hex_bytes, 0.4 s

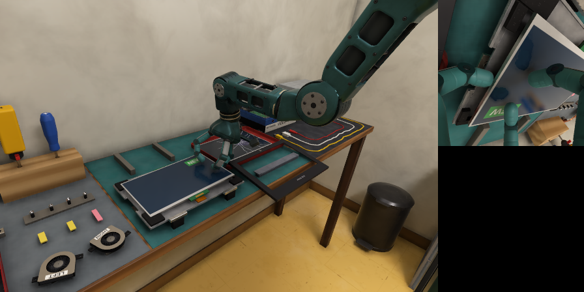R -1 409 677, -35 88 -32, -65 -48 -59, 45, tips 0 -32 138, 27 15 137, -27 15 137. Base. Camera 1269, 3 45 89, 100 -6 0

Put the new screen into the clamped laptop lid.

8047AB7AC8177FC7FBB18800800800800800800800800800800800800
